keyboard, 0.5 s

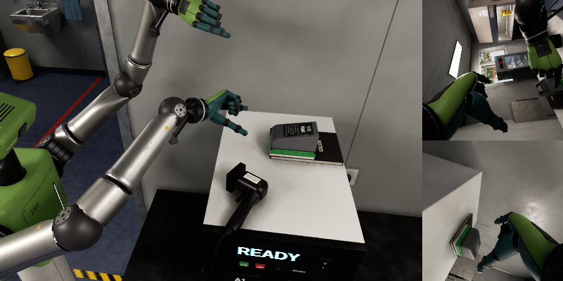R 91 509 776, 92 39 -7, 10 -6 99, 71, tips 15 -12 123, 15 105 124, 6 44 74, -10 40 66, -22 39 60. L 32 295 871, 90 43 -3, -8 23 97, 72, tips 15 13 123, 15 -105 124, 6 -43 74, -10 -41 66, -22 -39 60. Camera 1961, 0 60 80, 100 0 0

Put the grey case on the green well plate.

R> a39 r20 s4 x1 L> x1
